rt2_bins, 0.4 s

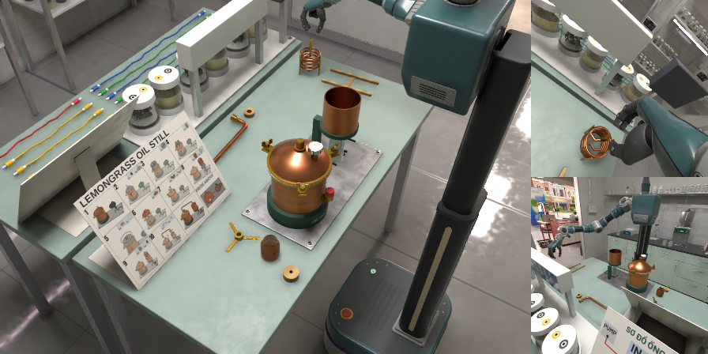R 639 -445 199, 0 1 -100, 100 4 0, 27, tips 15 26 124, 23 67 125, 6 68 125, -10 40 66, -21 39 60. Base. Camera -193 1092 1250, 39 -57 -73, -83 -56 -1

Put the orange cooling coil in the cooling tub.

0 134 122 109 127 129 120 183 128 128 128 128 128 128 128 128 128 128 128 128 128 128 128 128 128 128
